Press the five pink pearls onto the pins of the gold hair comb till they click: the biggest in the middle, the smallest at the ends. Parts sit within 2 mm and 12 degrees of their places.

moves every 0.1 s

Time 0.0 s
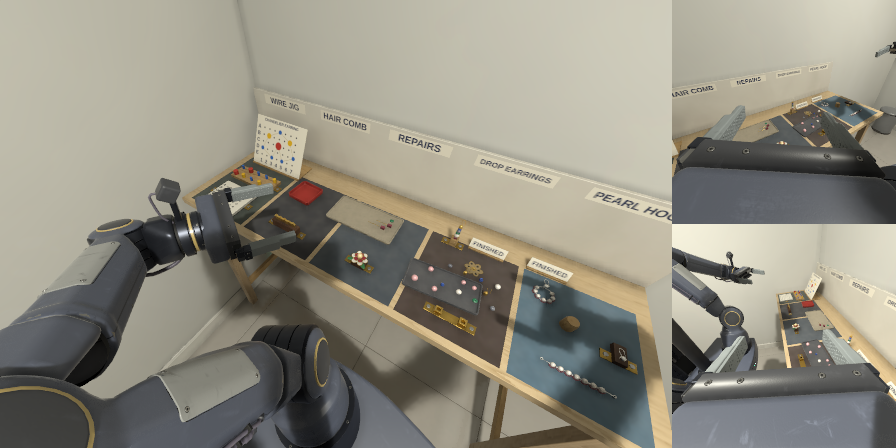C548 R599577279423524559561501579110e585541198 L477584334589511544543512411110e457545246

hold
B498504500
B494514500
L498500500 B488527500
B483540500
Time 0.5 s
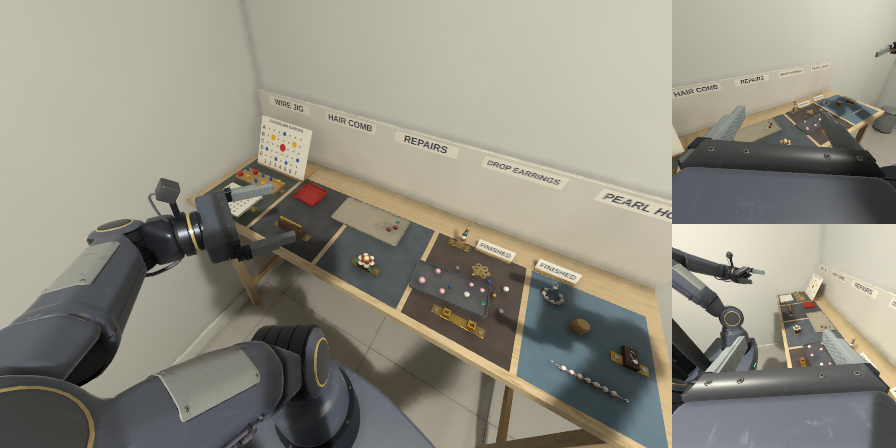C548 R599577279423524559561501579110e586541198 L476584335589511545543512411110e458545245

B478550499
B476555499
B475557500
R499499499 B477554500
B479549500
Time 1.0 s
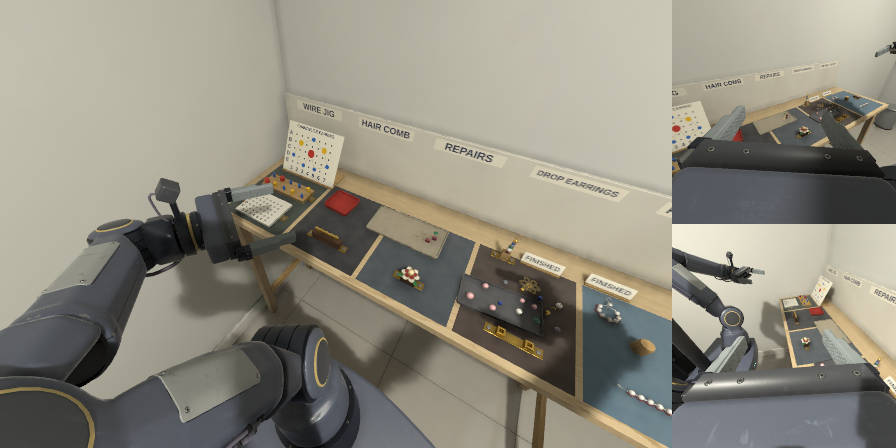C548 R599577279423525559561501579110e588541197 L477584334589511544543512411110e461545244

B483539499
B488528500
B494514500
hold
hold
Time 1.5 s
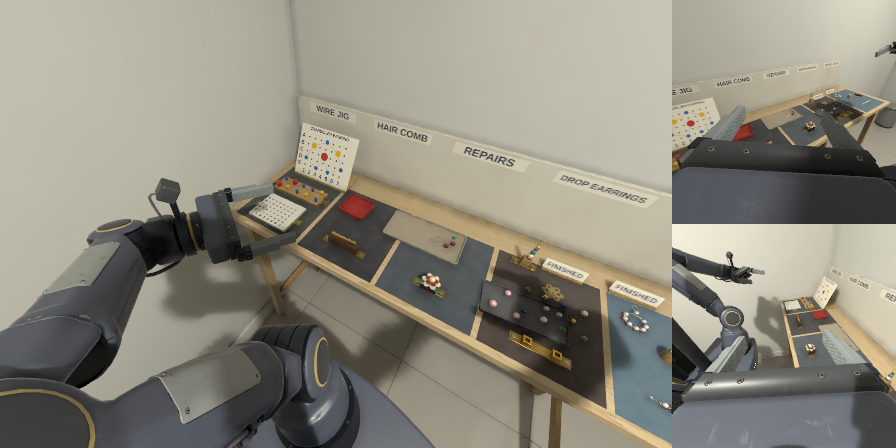C548 R600577279423525559562501579110e586541198 L477584334589511544543512411110e458545245

hold
hold
hold
hold
hold
R501504502499502499500
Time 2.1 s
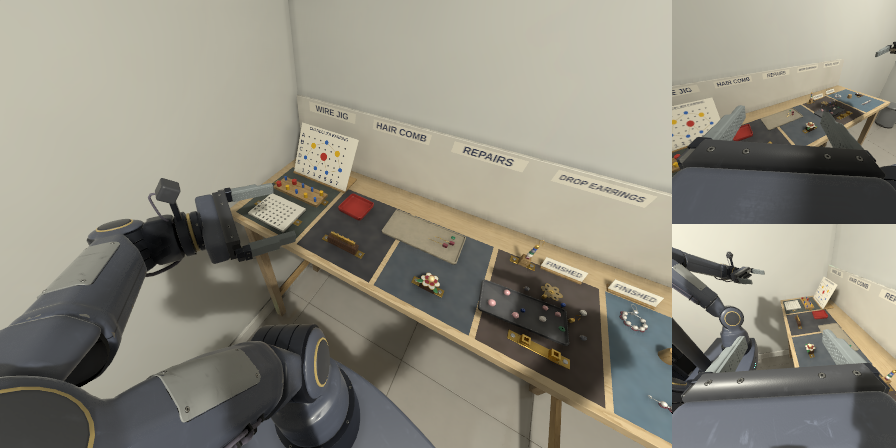C548 R599577279423524559561501579110e585541198 L477584334589511544543512411110e457545245

R503509505498505499500
R506515508496508498500
R508519510495510497500
R509525513494513496500
R511531515493515496500
